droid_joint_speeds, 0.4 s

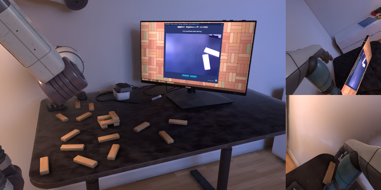R joints 40 3 -78 92 49 -63 -27, 322 335 31, 0 -1 -100, -24 97 -1, 65, tips 22 0 153, 22 116 155, 9 54 93. L joints 81 13 -38 83 32 -106 36, 814 33 599, 0 0 -100, -100 0 0, 119, tips 21 14 152, 30 -130 154, 6 -130 154. Torso joints 567. Camera 142 -918 424, 47 82 -32, 86 -50 -1

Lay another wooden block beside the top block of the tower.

[-0.02, 0.00, -0.01, -0.04, -0.02, 0.04, -0.01, 0.55, 0.000, 0.008, -0.001, 0.000, -0.012, 0.000, 0.000, 0.000, 0.000, 0.00, 0.00, 0.00, 0.00, 0.00, 0.00, 0.00, 0.00, 0.000, 0.000, 0.000, 0.000, 0.000, 0.000, 0.000, 0.000, 0.000, 0.000]
